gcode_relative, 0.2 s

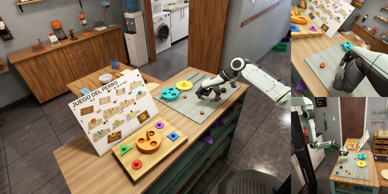R 459 -133 958, 2 14 -99, 100 -6 1, 16, tips 22 31 128, 23 81 130, 8 52 90, -14 49 80. Base. Camera 388 665 1590, 42 -69 -59, -89 -43 -13

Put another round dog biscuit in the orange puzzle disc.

G91 G1 X-27.5 Y-43.2 Z-3.0 A-0.3 B0.0 C-0.8 S16.5
